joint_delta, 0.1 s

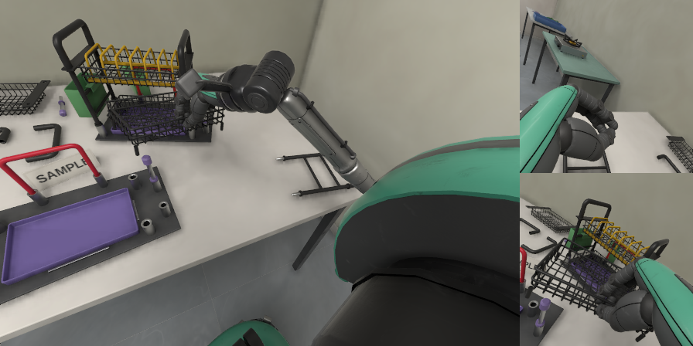R joints 23 45 -4 137 35 -77 45, 507 -202 207, 33 26 -91, 95 -7 32, 0, tips 14 41 124, 24 54 126, 6 55 126, -10 43 56, -21 39 53. L joints 7 13 26 139 9 -61 75, 514 390 259, 89 -27 -37, -35 -92 -19, 0, tips 16 -45 121, 24 -54 125, 6 -52 124, -9 -40 58, -21 -37 54. Torso joints 197. Base. Head -40 40. Camera 143 -55 482, 46 -49 -74, -63 -77 12

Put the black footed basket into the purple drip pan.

R571439366503376472554500t504521491i497488495m499489495r500500500l501500500 L499500501500502501500500t500497499i500501500m500502499r500500500l500500500 B500500500
